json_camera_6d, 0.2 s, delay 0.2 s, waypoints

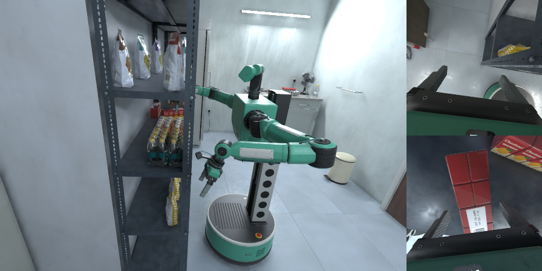R -268 -244 1837, -17 87 46, -52 -48 71, 105. L -5 231 934, -45 84 32, -5 -38 92, 110. Base. Camera 1518, 6 -92 -38
{"right": {"position": [-0.268, -0.244, 1.837], "rotation": [-0.839, 0.121, -0.530, -0.518, -0.477, 0.710], "gripper": 0.105}, "left": {"position": [-0.005, 0.231, 0.934], "rotation": [-0.893, -0.398, -0.211, -0.050, -0.378, 0.924], "gripper": 0.110}, "base": [0.000, 0.000, 0.000]}

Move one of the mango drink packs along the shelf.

{"right": {"position": [-0.256, -0.229, 1.854], "rotation": [-0.860, 0.140, -0.490, -0.505, -0.366, 0.782], "gripper": 0.105}, "left": {"position": [-0.004, 0.232, 0.933], "rotation": [-0.893, -0.398, -0.212, -0.050, -0.378, 0.924], "gripper": 0.110}, "base": [0.000, 0.000, 0.000]}
